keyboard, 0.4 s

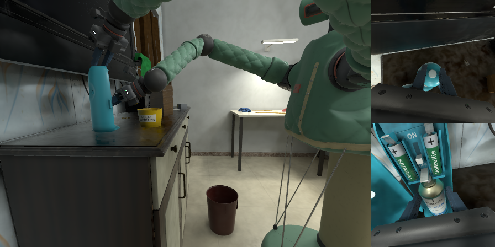R -300 35 628, -91 42 -5, -5 0 100, 58. L -309 -114 627, -60 72 34, 49 0 87, 28. Base. Camera 1077, 0 17 98, 100 2 0

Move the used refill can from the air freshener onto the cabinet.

R> a2 x10
